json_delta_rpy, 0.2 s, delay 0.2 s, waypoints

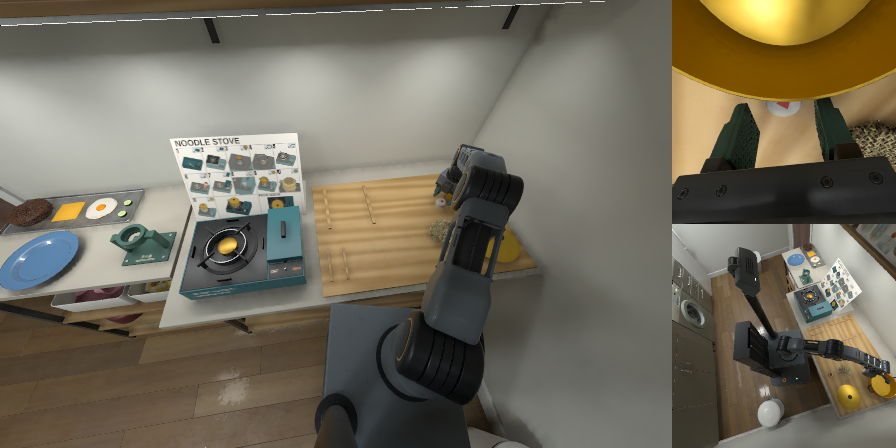R 622 -210 56, -1 0 -100, -72 -69 0, 52. Base. Camera 12 171 715, 57 4 -82, 7 -100 0

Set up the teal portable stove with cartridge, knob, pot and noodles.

{"arm": {"position": {"x": 1.5, "y": -0.9, "z": -0.1}, "rotation": {"roll": -0.2, "pitch": -0.2, "yaw": 0.1}}}
